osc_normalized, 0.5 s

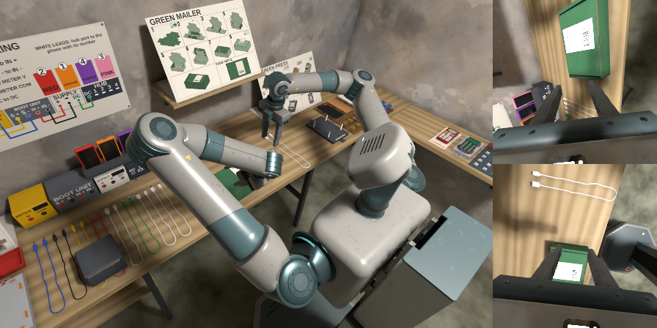R 567 -162 191, 3 1 -100, -100 -5 -3, 59. L 502 81 184, 67 3 -74, -74 -4 -67, 60. Base. Camera -64 485 951, 54 -45 -71, -62 -78 2

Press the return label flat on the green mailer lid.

done
